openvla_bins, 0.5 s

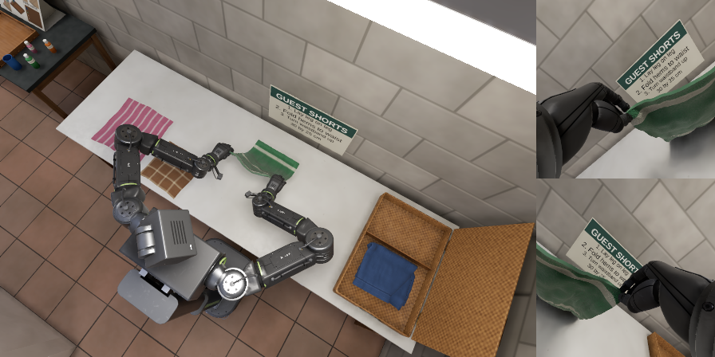R 37 12 1326, 18 -4 98, 46 -88 -12, 0, tips 14 40 101, 17 51 106, 4 40 102, -10 42 102, -23 43 92. L -179 -120 1367, 23 -2 97, -54 83 14, 0, tips 14 -42 101, 18 -49 106, 3 -39 102, -11 -40 102, -23 -42 92. Base. Camera 1583, 3 -34 -94

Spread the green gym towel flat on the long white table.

128 128 128 128 128 128 0 128 128 128 128 128 128 128 128 128 128 128 128 128 128 128 128 128 128 128 128 128 0 128 128 128 128 128 128 128 128 128 128 128 128 128 128 128 63 128 128
